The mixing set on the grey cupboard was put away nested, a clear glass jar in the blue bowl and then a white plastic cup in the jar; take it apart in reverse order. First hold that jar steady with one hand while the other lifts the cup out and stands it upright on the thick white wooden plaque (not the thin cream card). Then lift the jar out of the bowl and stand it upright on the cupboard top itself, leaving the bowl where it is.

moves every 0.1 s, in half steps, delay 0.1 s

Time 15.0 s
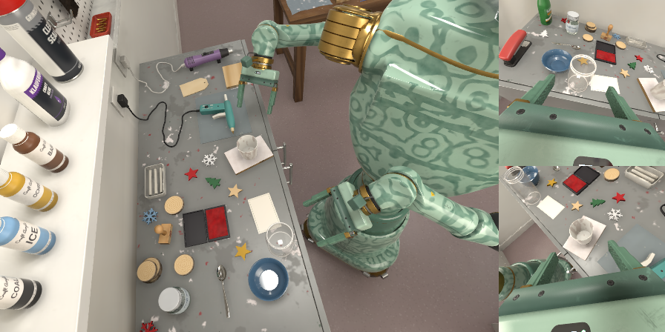C560 R482670401474574438408499538094e568640443 L518671305417553483480499598096e626671294

hold
hold
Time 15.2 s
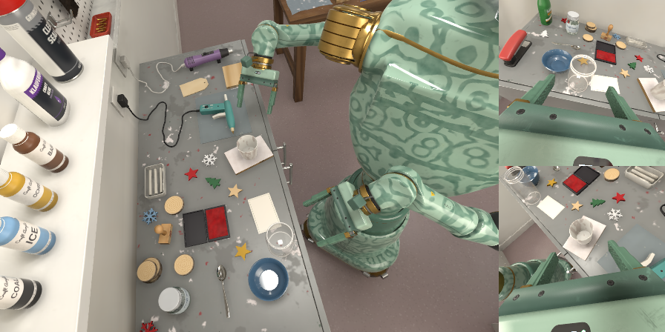C560 R482670401474574438408499538094e568640443 L518671305417553483480500598096e626670294

hold
hold
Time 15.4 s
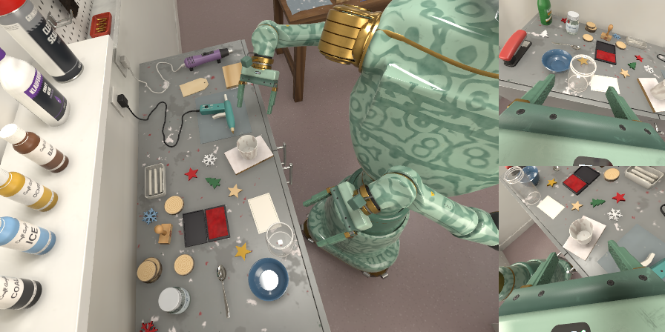C560 R482670401474574438408499538094e568640443 L518671305417553483480499598096e626670294

hold
hold
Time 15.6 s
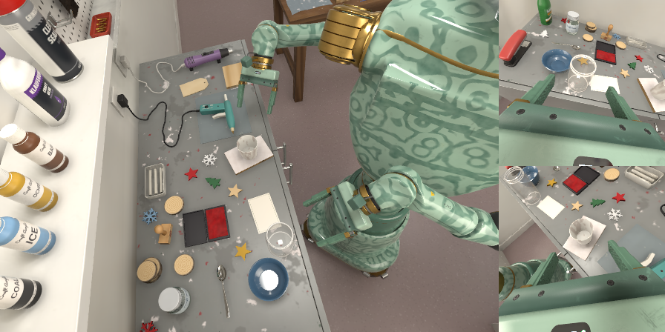C560 R482670401474574438408499538094e568640443 L518671305417553483480499598096e626670294

hold
hold
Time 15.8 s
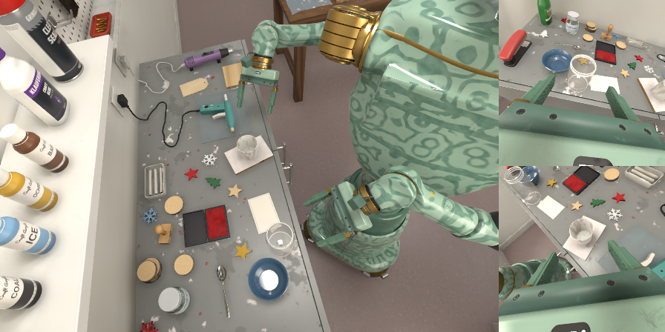C560 R482670401474574438408499538094e568640443 L518671305417553483480499598096e626670294

done
